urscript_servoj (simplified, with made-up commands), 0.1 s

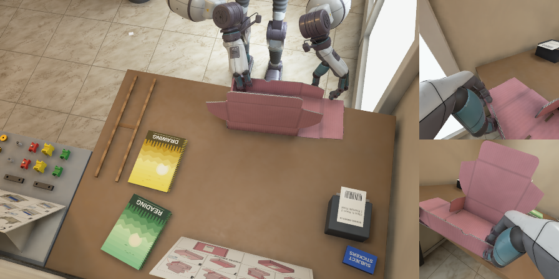R joints 55 29 -70 107 17 -63 68, 630 86 857, 5 24 -97, 97 20 10, 0, tips 23 48 153, 32 65 155, 7 64 153. L joints 14 18 -5 115 -15 -94 97, 596 366 839, 39 -12 -91, -10 -99 8, 40, tips 21 -28 153, 30 -88 154, 6 -88 154. Torso joints 544. Base. Camera 1433 285 2087, -39 -20 -90, -28 96 -8
right: servoj([0.9535, 0.5043, -1.2252, 1.8644, 0.2951, -1.0923, 1.1834])
right: rq_move(255)
right: set_thumb([0.023, 0.048, 0.153])
right: set_index([0.032, 0.065, 0.155])
right: set_middle([0.007, 0.064, 0.153])
left: servoj([0.2362, 0.3211, -0.0830, 2.0040, -0.2591, -1.6452, 1.6932])
left: rq_move(169)
left: set_thumb([0.021, -0.028, 0.153])
left: set_index([0.030, -0.088, 0.154])
left: set_middle([0.006, -0.088, 0.154])
set_torso([0.544])
set_base([0.000, 0.000, 0.0000])

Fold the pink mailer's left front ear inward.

right: servoj([0.9487, 0.5032, -1.2280, 1.8526, 0.2941, -1.0812, 1.1826])
right: set_thumb([0.024, 0.071, 0.144])
right: set_index([0.029, 0.049, 0.148])
right: set_middle([0.007, 0.058, 0.151])
left: servoj([0.3136, 0.3142, -0.0782, 1.9279, -0.2034, -1.6569, 1.6404])
left: rq_move(168)
left: set_thumb([0.021, -0.028, 0.154])
left: set_index([0.030, -0.089, 0.155])
set_base([0.000, 0.000, -0.0001])
